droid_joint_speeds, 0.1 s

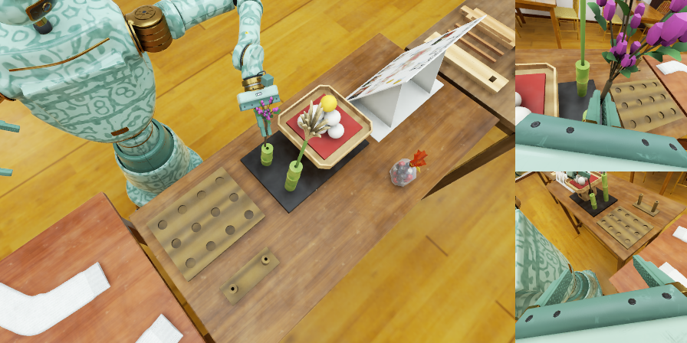R joints 61 51 0 140 -104 120 -34, 310 -180 329, 20 71 -68, 97 -25 2, 110. L joints 103 103 -93 129 80 -47 -139, 469 425 215, 82 -12 -56, -14 -99 1, 6. Torso joints 318. Base. Camera 847 219 945, -35 16 -92, 43 90 0

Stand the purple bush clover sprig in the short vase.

[0.00, 0.00, 0.00, 0.00, 0.00, 0.00, 0.00, 0.00, -0.06, 0.01, -0.08, -0.06, -0.10, 0.16, -0.08, 0.94, 0.000, 0.000, 0.000, 0.00]
